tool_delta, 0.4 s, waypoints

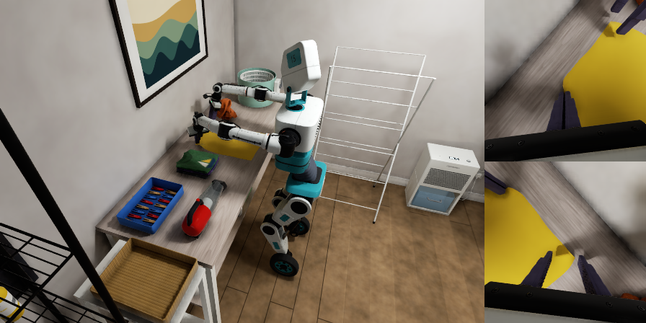R -231 1077 1816, -25 96 -9, -35 0 94, 60. L -306 1094 1588, -19 89 41, 91 0 42, 2. Base. Camera 1111, 0 62 78, 100 0 0

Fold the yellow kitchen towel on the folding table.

R499499505501501495500 L498501503500499500498 B500500500
